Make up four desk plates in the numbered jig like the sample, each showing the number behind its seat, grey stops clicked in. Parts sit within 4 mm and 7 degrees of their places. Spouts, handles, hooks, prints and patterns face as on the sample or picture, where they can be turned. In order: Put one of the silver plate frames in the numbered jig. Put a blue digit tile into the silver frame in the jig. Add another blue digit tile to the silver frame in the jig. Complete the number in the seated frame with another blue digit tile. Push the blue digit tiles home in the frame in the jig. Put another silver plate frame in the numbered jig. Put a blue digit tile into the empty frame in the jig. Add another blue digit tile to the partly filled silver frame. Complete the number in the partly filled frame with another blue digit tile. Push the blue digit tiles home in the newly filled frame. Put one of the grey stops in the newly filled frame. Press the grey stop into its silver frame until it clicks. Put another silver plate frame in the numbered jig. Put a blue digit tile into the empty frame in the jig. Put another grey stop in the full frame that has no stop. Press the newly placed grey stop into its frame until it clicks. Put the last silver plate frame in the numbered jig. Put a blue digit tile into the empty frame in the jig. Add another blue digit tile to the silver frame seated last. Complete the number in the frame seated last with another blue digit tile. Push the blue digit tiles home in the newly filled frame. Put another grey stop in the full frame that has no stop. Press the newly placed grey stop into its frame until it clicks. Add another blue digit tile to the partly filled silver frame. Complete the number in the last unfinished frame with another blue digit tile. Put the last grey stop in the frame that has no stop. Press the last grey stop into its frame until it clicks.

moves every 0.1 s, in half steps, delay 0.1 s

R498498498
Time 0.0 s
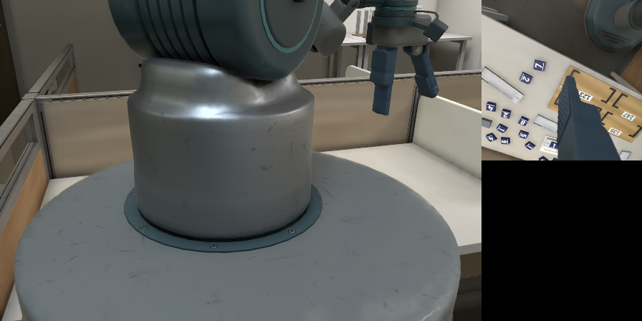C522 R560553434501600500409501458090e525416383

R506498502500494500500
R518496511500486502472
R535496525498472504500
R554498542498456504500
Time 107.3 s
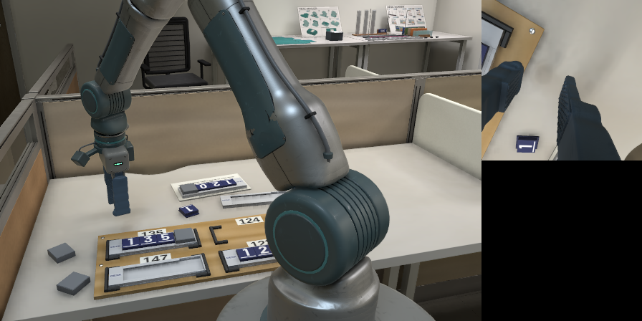C522 R424619481493599513452485586044e481496422

R480512553504492502500
R487510533504496502500
R493506516
hold
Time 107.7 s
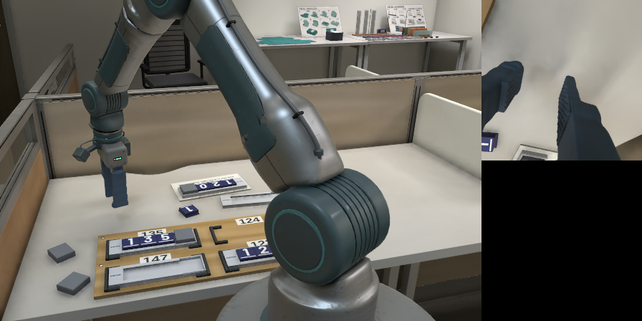C522 R420622492492599514447484583044e478501428

hold
hold
B499496500
B495486500
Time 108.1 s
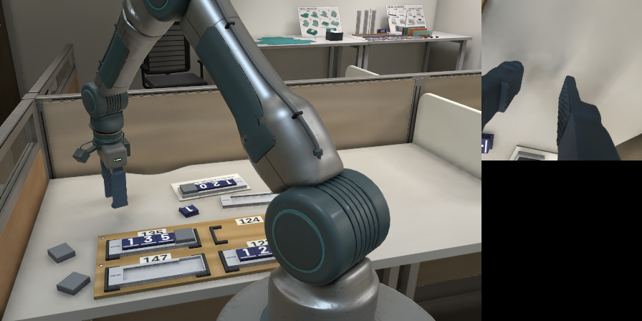C522 R420622492491599515447483583044e479501428

B490473500
B486460499
R504494498500498502500 B483451499
B481446499
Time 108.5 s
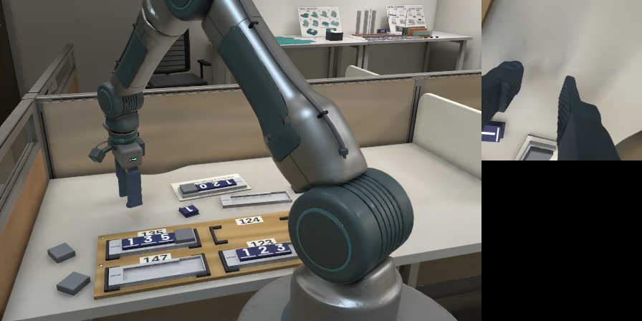C522 R434622493491599515447483583044e496501429

B481447499
B482452499
R500500500 B486460500
B491472500
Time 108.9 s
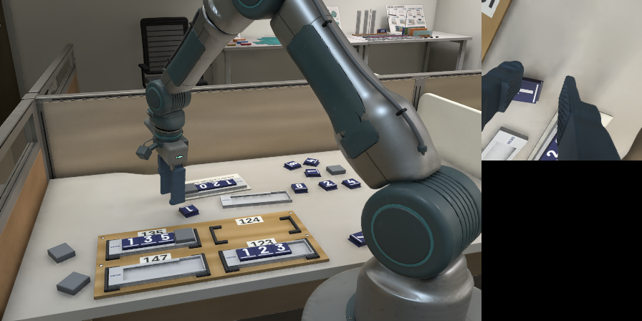C522 R458622495491598514447483583044e518501431

B496487500
hold
hold
hold
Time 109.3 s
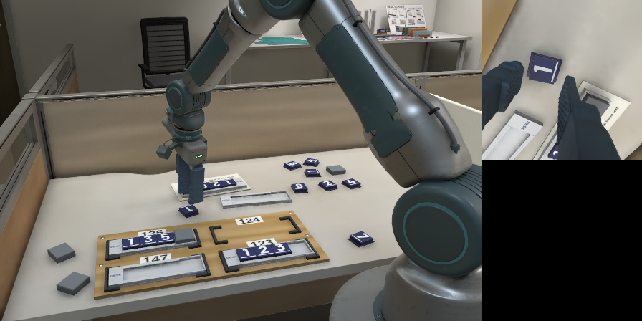C522 R463622496491599514447483583044e521501432

hold
R502508498
R500520498
R502530498
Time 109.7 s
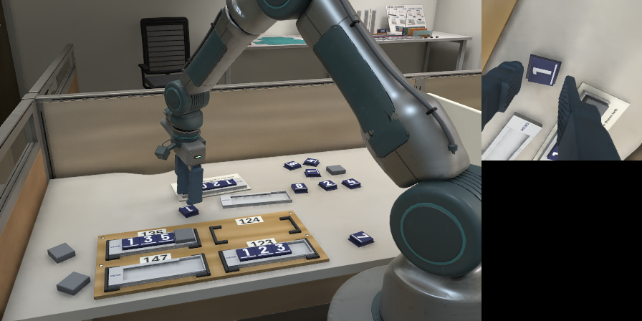C522 R463623496491599514447483583044e520502432

R502530498
R502526498
R502522498
R502514498
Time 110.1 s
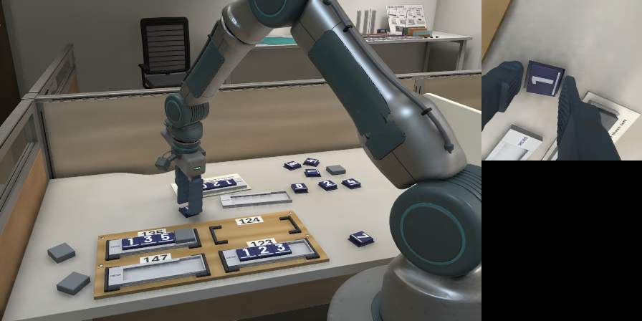C522 R463630496491599514447483583044e519505434

R502504498500502500485
hold
R504498498
hold
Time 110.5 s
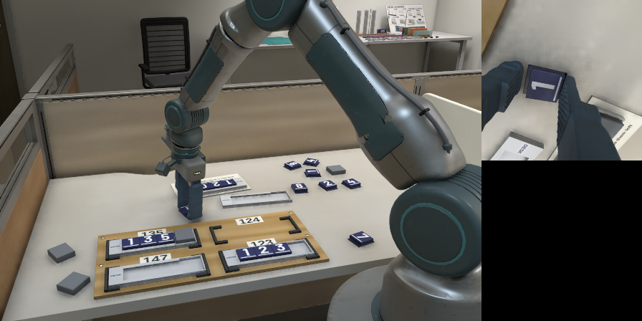C522 R463632496491599515448483584035e518505435

hold
hold
R502498498500500500492
hold
